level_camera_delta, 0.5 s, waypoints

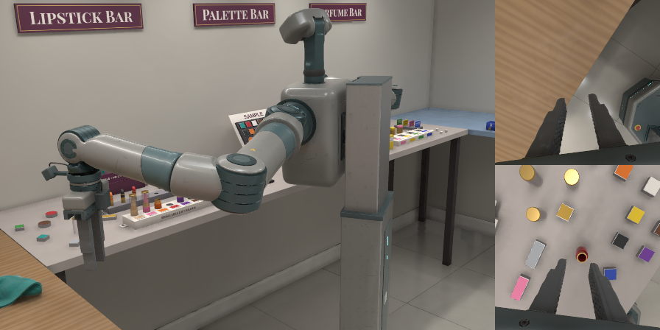R 313 516 2339, 0 100 -1, 87 0 -50, 36. L -349 483 1036, 0 100 0, 14 0 99, 36. Base. Camera 622, -1 26 97, 100 3 0

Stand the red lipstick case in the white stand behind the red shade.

R509572498500507500500 L500500500500500500500 B500500500
